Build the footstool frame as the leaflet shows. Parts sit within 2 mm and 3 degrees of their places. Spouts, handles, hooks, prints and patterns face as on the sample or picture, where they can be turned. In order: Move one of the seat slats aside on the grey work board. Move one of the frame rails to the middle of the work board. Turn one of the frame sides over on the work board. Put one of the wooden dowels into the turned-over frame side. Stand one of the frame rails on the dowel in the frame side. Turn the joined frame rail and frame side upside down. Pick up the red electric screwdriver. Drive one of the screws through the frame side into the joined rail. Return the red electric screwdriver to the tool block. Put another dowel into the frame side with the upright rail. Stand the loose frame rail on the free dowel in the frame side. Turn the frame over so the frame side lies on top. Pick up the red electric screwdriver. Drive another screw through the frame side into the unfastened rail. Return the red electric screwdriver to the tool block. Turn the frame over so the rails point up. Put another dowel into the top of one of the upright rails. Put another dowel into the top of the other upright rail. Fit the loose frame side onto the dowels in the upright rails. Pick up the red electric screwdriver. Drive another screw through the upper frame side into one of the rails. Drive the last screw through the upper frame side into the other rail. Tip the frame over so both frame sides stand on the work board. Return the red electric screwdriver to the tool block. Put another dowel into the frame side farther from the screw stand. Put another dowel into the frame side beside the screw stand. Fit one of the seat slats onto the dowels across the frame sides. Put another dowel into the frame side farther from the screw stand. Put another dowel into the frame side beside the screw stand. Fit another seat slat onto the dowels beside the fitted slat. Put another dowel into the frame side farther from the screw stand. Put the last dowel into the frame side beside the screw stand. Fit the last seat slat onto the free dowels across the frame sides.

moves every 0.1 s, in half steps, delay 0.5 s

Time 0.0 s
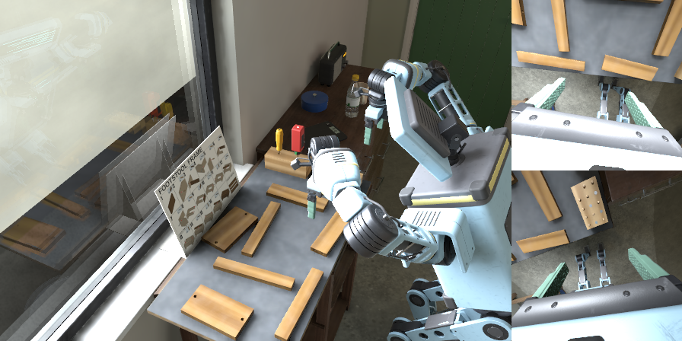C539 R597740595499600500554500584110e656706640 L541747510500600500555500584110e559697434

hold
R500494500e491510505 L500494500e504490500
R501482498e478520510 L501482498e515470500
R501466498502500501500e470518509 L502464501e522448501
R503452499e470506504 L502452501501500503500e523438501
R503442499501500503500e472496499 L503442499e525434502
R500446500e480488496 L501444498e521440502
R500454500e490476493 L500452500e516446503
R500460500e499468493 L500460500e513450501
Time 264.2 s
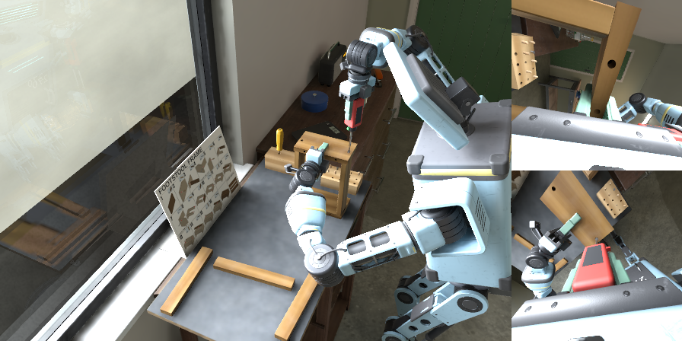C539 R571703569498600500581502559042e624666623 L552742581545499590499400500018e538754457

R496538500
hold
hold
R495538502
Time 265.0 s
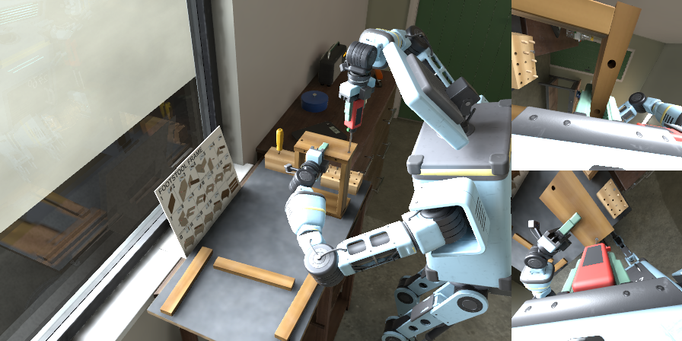C539 R571704569498600500581502559042e624666624 L552742581545499589499400500018e538754457

hold
R497514501500504500500
R500496500500500500500
R500484500
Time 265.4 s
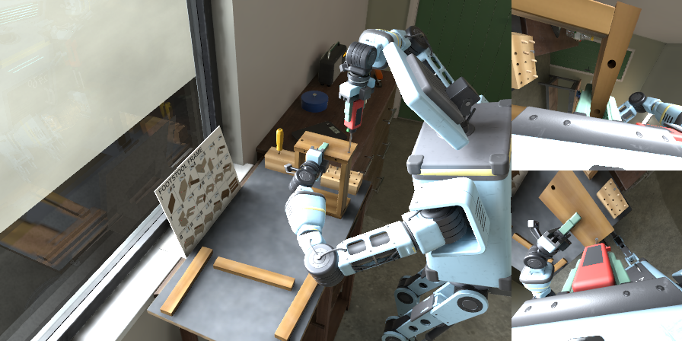C539 R571704569498600500581502559042e624666624 L552742581545499589499400500018e538754457

R502470501
R503452508
R502446520
R500466550
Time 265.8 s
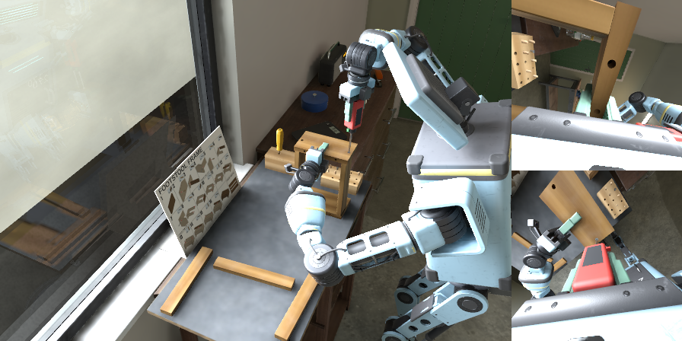C539 R571704569498600500580502560042e624667624 L552742581545499589499400500018e538754457

R501490579e528512536
R500516594e531524549
R503532599e531534555
R502544595e530542557
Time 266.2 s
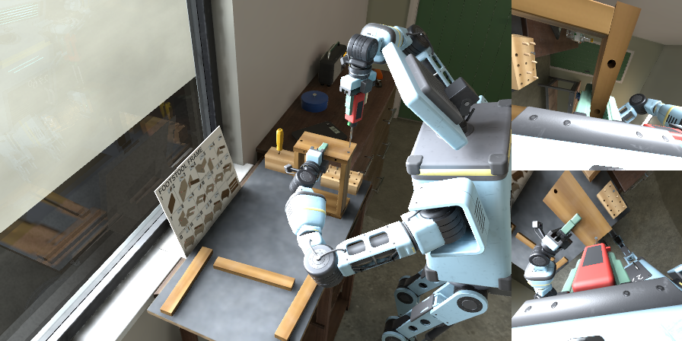C539 R571697571498600500580502559042e625665623 L552742581543499590500400500018e538754456

R502554590e530542552
R502568580e528544547
R502578571e527548544
R500588559499500497500e520550539
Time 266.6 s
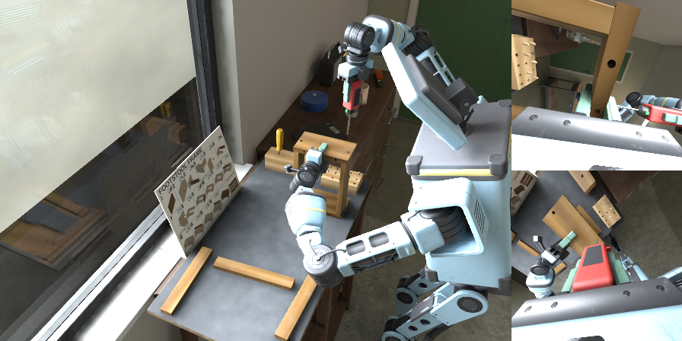C539 R572696588498600499580502559042e630667629 L552742581543500590500400500018e537754456

R501592548e519544532
R502598536
R501604527
R500600520
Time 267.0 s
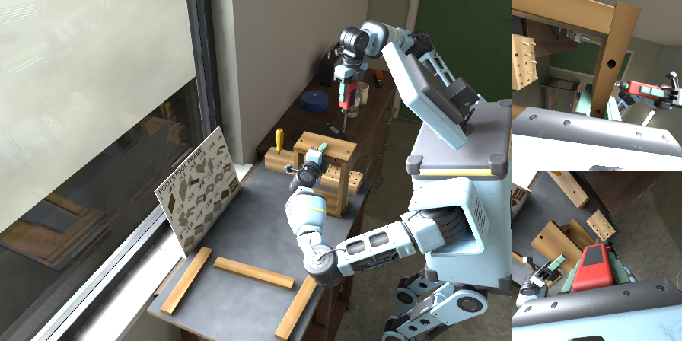C539 R572709606498600500580502559042e637676641 L552742581543500590500400500018e538753456

R501598513
R501584507e505534513
R503570503e503522508
R501550503
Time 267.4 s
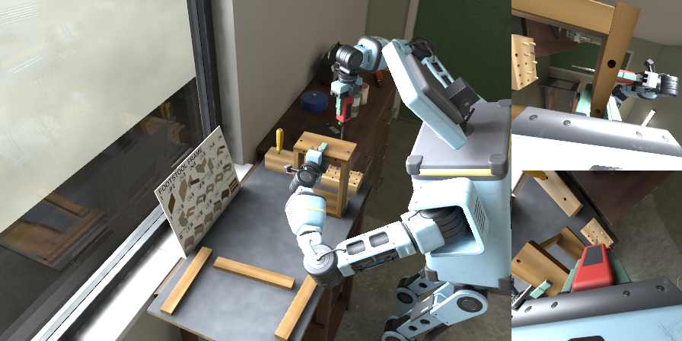C539 R572730616499600499581501559042e641687648 L552742581543499590499400500018e538753456

R502536501
R500516500
hold
hold
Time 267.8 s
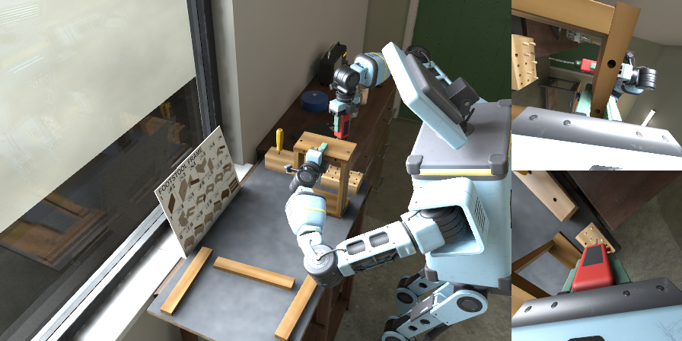C539 R572749619499600500581501559042e642696652 L552742581543499590499400500018e538753456

hold
hold
hold
R499512502
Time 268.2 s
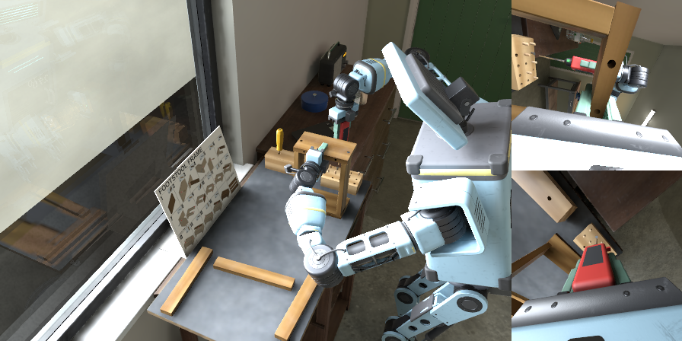C539 R572756619499600499581501559042e642699653 L552742581543499590499400500018e538753456

R498522504
R499524502
R500516500
R500510500
R502508501
R502504501
hold
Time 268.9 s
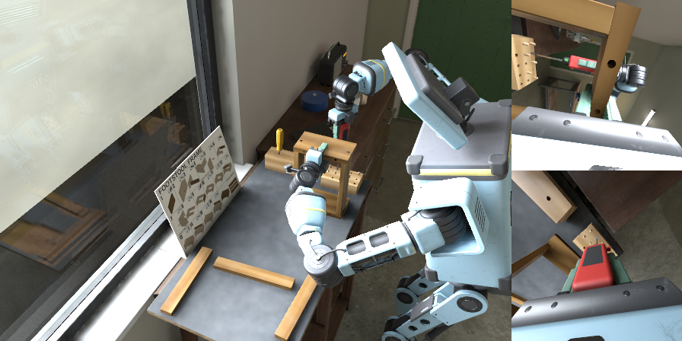C539 R572758620499600499581501559042e642700653 L552742581543499590499400500018e538753456

R500500500
hold
hold
R500486500
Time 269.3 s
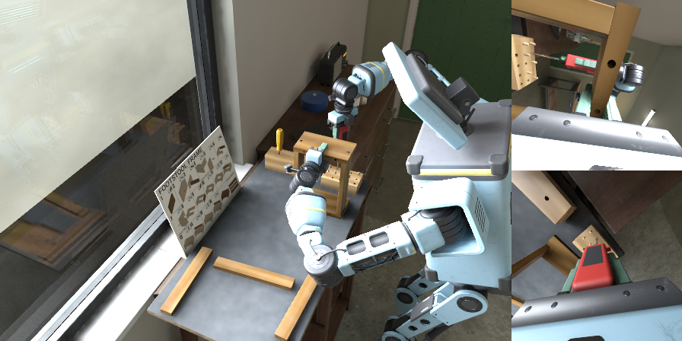C539 R572760620499600499581501559042e642701654 L552742581543499590499400500018e538753456

R500470500
R500444500
R500422500e503468493
R500400500e503456488
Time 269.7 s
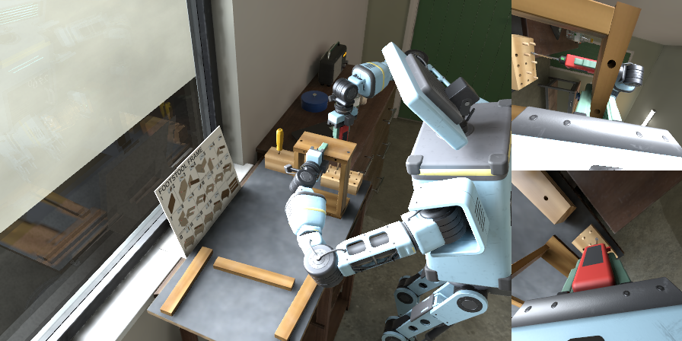C539 R572761620499600499581501559042e642701654 L552742581543499590499400500018e538753456

R500390500e502452486
R500398500e500460485
R500414500e498462484
R500438500e497474488
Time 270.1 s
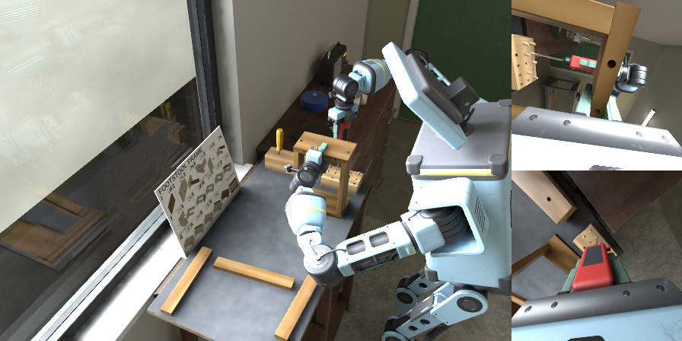C539 R572755620499600499581501559042e642699653 L552742581543499590499400500018e538753456

R500458500
R500484500
hold
hold
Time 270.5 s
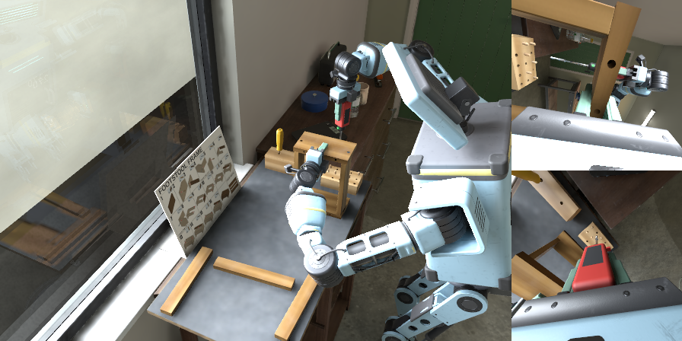C539 R572733620499600499581501559042e643690650 L552742581543499590499400500018e538753456

R500498500
L505500498 B502500500
L511500494 B506500500
L517500492 B509500500
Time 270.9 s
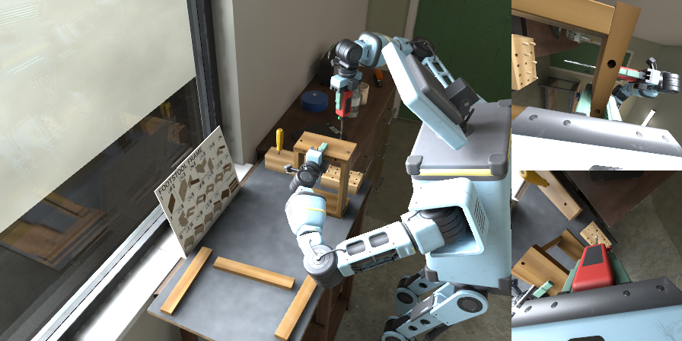C539 R572723620499600499581501559042e642686649 L552742581543499590499400500018e537754456

L517500490 B511500500
L519500491 B512500500
L519500491 B512500500
L514500493 B509500500
L509500495 B506500500
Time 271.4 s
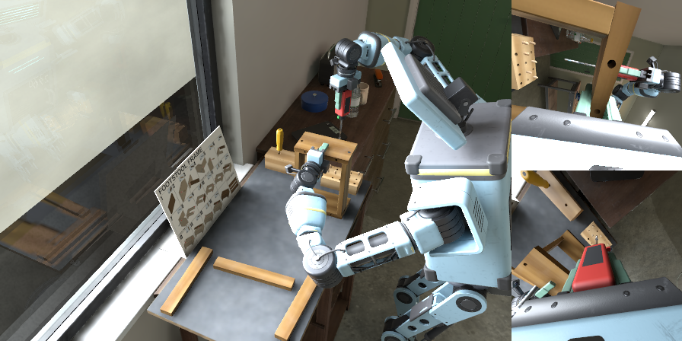C539 R571723620499600499581501559042e641686649 L552742581543499590499400500018e537754456

hold
hold
R501496498
R500486500
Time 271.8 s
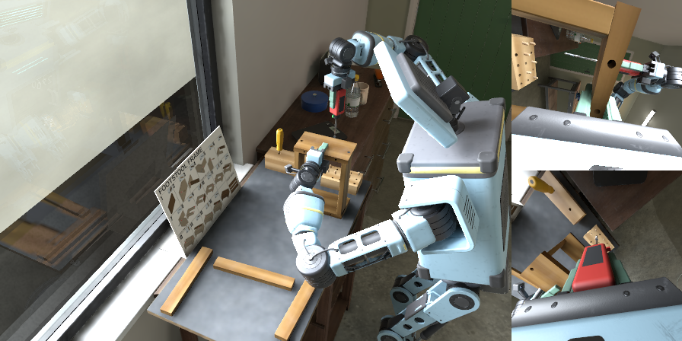C539 R566723623499600499581501559042e637686651 L552742581543499590499400500018e532753455

R498470499 L503500499
R495450496
R491432490
R480418480
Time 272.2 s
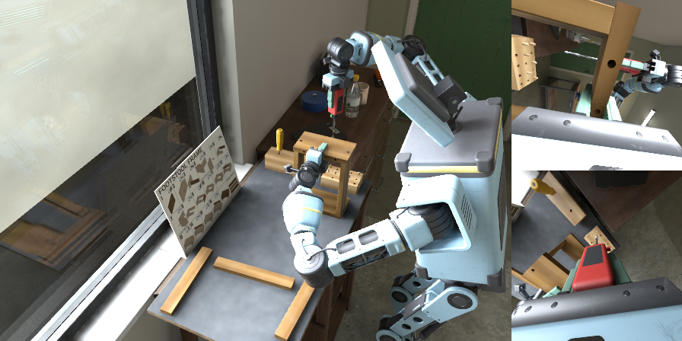C539 R565723623499600499581501559042e635686652 L551742581543499590499400500018e531753456

R468408469e459448449
R454416456
R443426445
R434442436e435458415
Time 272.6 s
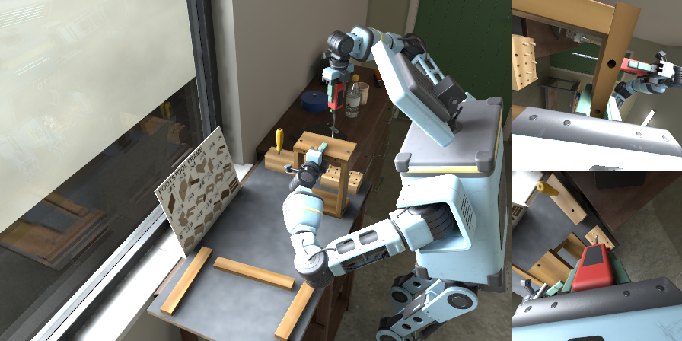C539 R564715622499600499581501559042e634684650 L552742581543499590499400500018e531753455

R427454431e435462404
R425464428e431476398
R425470428e428490390
R432486436502500501500
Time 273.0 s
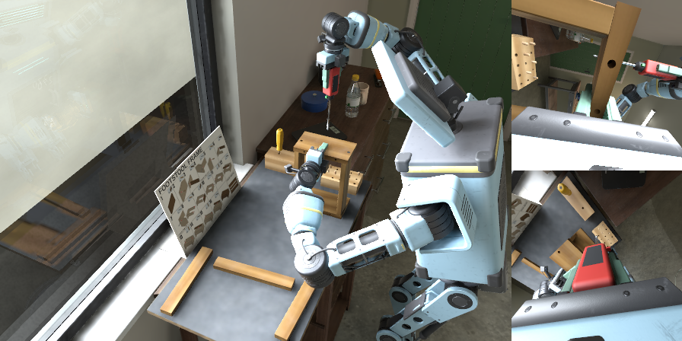C539 R557697615499600499581501559042e626674640 L552742581543499590499400500018e531753455

R444500447
R464510467
R484516487
R496512498
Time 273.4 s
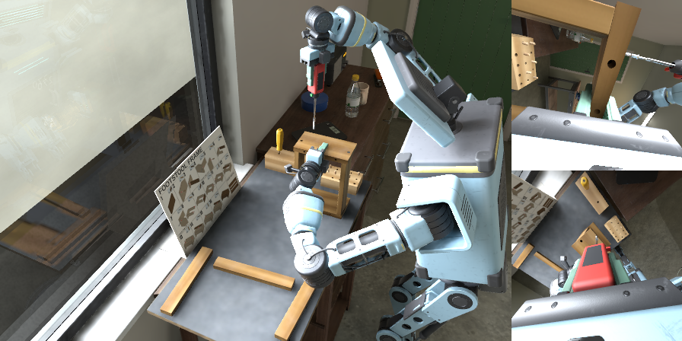C539 R541687599500600499580501559042e610667620 L552742581543499590499400500018e531753456

hold
hold
hold
hold
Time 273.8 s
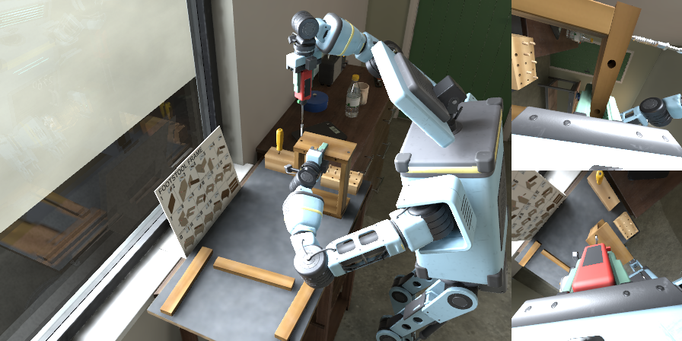C539 R531688589500600500580500559042e599669601 L552742581543499590499400500018e531753456

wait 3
R503504499
R505510498
R505516498
R503518499
R501522498
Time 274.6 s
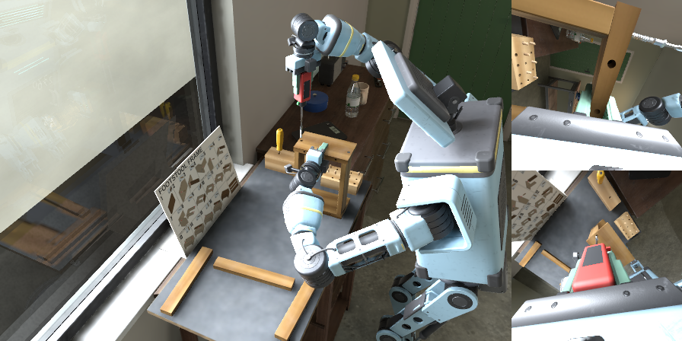C539 R531689590499600500580501559042e599670602 L552742581543499590499400500018e531753456

R498524499
R500524500
R501522498
R502520501e508498512
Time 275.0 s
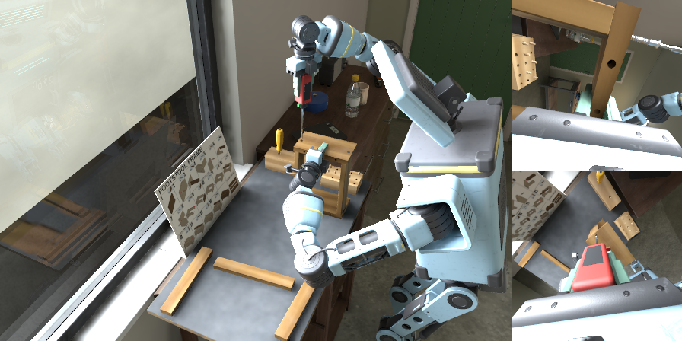C539 R531691589499600500580501559042e600670605 L552742581543499590499400500018e531753456

R500526500e505504513
Re500510511
hold
R495526502
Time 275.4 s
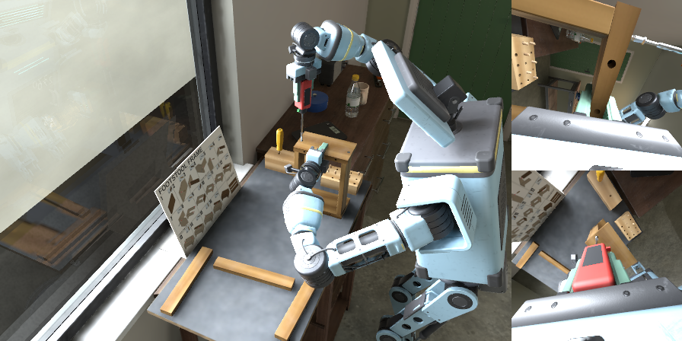C539 R531697589499600500580501559042e600671609 L552742581543499590499400500018e531753456

hold
hold
R497526501
R497530501
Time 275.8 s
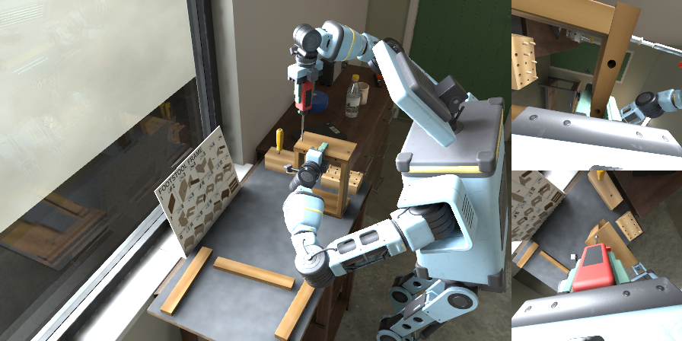C539 R532697589498600500580502560042e601671611 L552742581543499590499400500018e531753456

R497534501
R496536500
R496536500
R496538500
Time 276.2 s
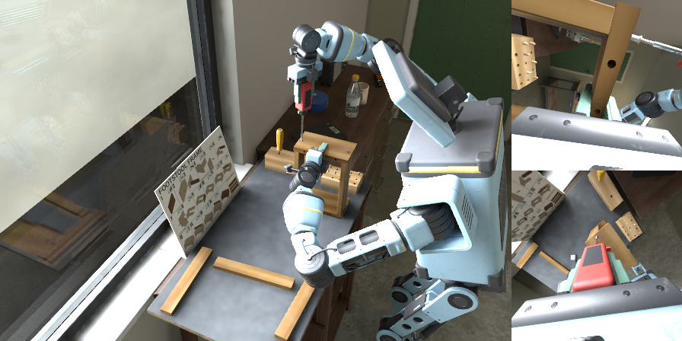C539 R532698589498600500580502560042e601671611 L552742581543499590499400500018e531753456

R496538500
R496538500
R496538500
hold
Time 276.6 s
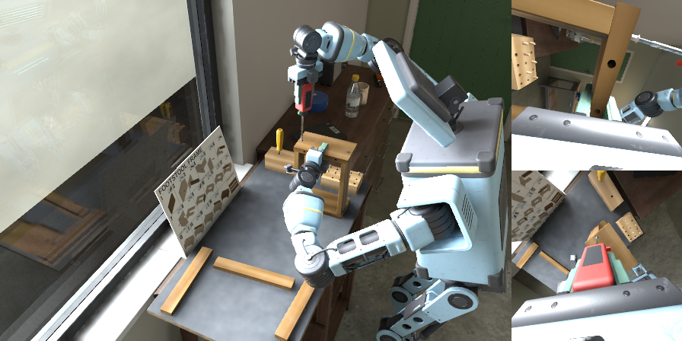C539 R532698589497600500580502560042e601671612 L552742581543499590499400500018e531753456

R496538500
R496538500
R496538500
R496538500
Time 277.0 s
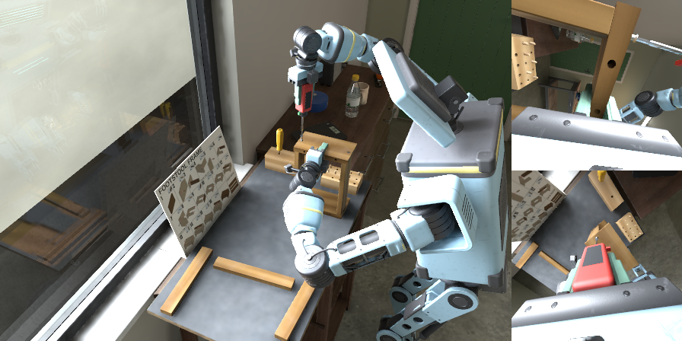C539 R532699589497600500580502560042e602671612 L552742581543499590499400500018e531753456

R496538500
R495540502
hold
R496538500
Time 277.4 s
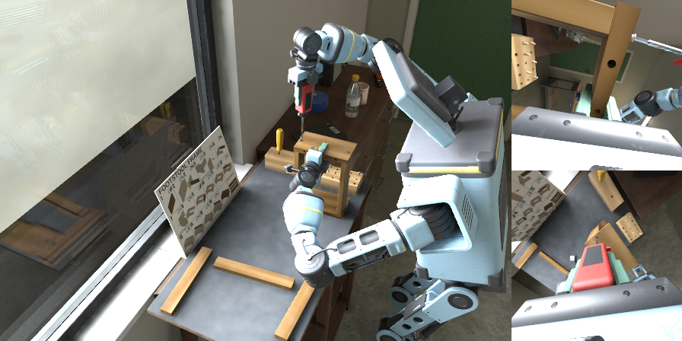C539 R532700589497600500579502561042e602672613 L552742581543499590499400500018e531753456

R496540500
hold
R496540500
hold
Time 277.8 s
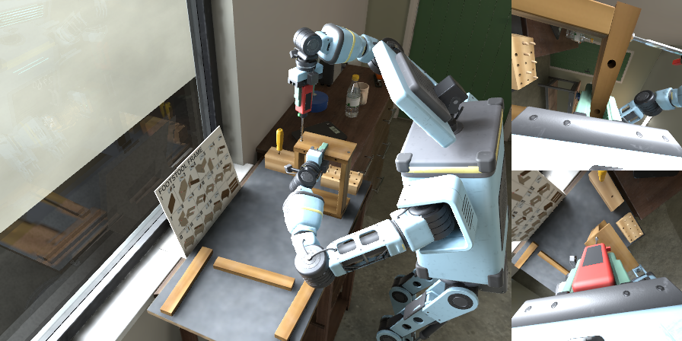C539 R532700589497600500579502561042e602672613 L552742581543499590499400500018e531753456

R496540500
R495540502
R495540502
R495540502
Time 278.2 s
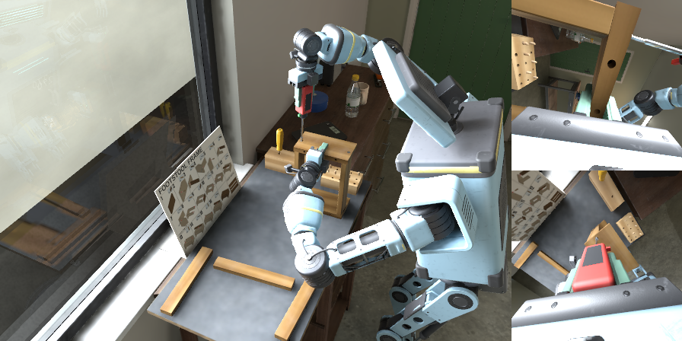C539 R532701589497600500579502561042e602672613 L552742581543499590499400500018e531753456

R496540500
R496540500
R495540502
R495542502
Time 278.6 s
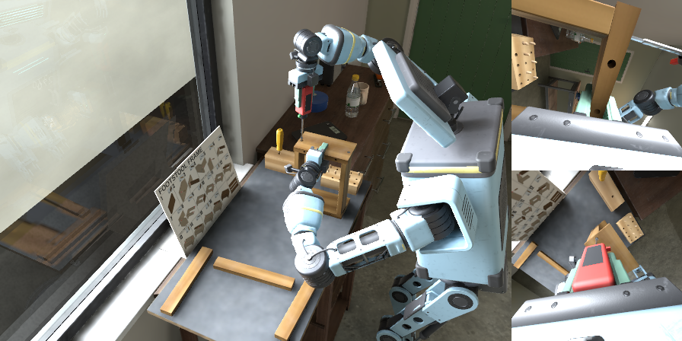C539 R532701589497600500579502561042e602672614 L552742581543499590499400500018e531753456

hold
hold
R495540502
R495542502
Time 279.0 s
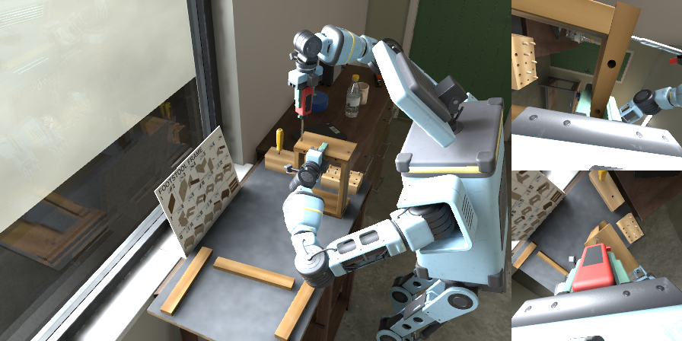C539 R532702589497600501579502562042e602672614 L552742581543499590499400500018e531753456

hold
R496542500
hold
R495542502
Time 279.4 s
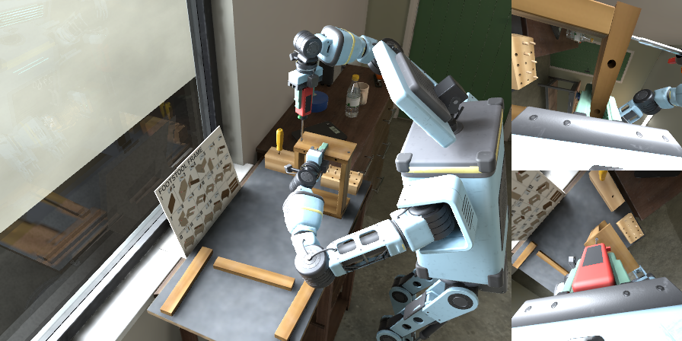C539 R532703589497600501579502562042e602673614 L552742581543499590499400500018e531753456

hold
R495542502
hold
R495542502
